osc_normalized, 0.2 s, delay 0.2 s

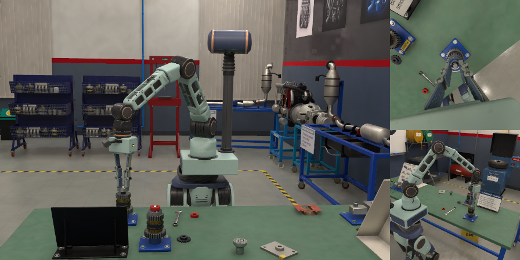R 401 -358 164, 1 0 -100, -50 -87 0, 23. Base. Camera 1978 -226 628, -98 9 -16, 9 100 2

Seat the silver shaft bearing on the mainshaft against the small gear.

[0.007, -0.008, 0.087, 0.000, 0.000, 0.000, 0.67, 0.000, 0.000, 0.000]
